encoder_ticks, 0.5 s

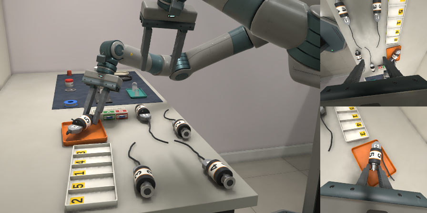R joints 53 35 -35 78 -120 79 -27, 802 -299 39, 43 32 -84, 72 -68 11, 29. L joints 89 15 -64 81 93 -94 146, 663 -40 260, 2 -38 -92, 98 -16 8, 70. Torso joints 645. Camera 1010 756 421, -39 -87 -30, -91 40 1
2650,2447,1654,2932,686,2942,1737,29,3055,2220,1318,2973,3102,979,3714,70,645

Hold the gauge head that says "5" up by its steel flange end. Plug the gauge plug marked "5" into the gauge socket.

2638,2439,1665,2922,679,2936,1715,1,3055,2220,1318,2974,3102,979,3714,70,646
